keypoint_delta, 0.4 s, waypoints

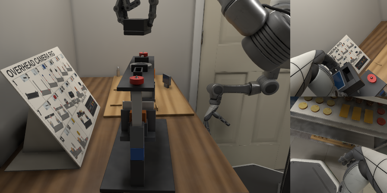R 425 621 1201, 52 78 -35, -81 58 9, 104, tips 9 -10 133, 25 112 135, 7 113 135, -11 113 131. L -21 15 696, 0 100 1, 97 0 -22, 52, tips 13 -15 134, 26 -84 136, 7 -84 135, -11 -47 60. Base. Camera 1177, 0 33 94, 100 0 0

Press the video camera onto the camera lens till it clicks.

R500500500t500500500i500500500r500500500 L509501416487500513513500484t501472494i499513498m499514497r500500500 B500500500
